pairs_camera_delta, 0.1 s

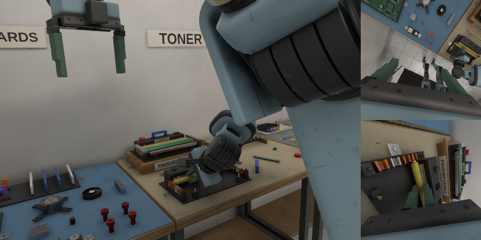R 35 185 827, -36 49 79, -36 -86 37, 15. L -166 -98 491, 5 98 21, 69 -18 70, 110. Base. Camera 384, -5 -98 -21

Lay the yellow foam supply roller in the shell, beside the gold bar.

R: position x=+0 y=+1 z=+0 rotation rx=-0.3 ry=+0.0 rz=+0.0 grip=+15 | L: position x=+0 y=+0 z=+0 | base forward=+0 left=+0 turn_left=+0.0
